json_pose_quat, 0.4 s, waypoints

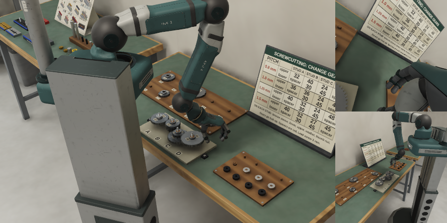R 251 -268 83, 1 -1 -100, 54 -84 2, 40, tips 15 19 124, 23 74 125, 6 75 125. Base. Camera -1077 -696 1173, 75 35 -56, 36 -93 -9
{"arm": {"position": [0.251, -0.268, 0.083], "rotation": [0.008, 0.960, 0.280, 0.005], "gripper": 0.040, "thumb": [0.015, 0.019, 0.124], "index": [0.023, 0.074, 0.125], "middle": [0.006, 0.075, 0.125]}, "base": [0.000, 0.000, 0.000]}

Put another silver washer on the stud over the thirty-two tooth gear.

{"arm": {"position": [0.189, -0.401, 0.046], "rotation": [0.008, 0.990, 0.139, 0.003]}}
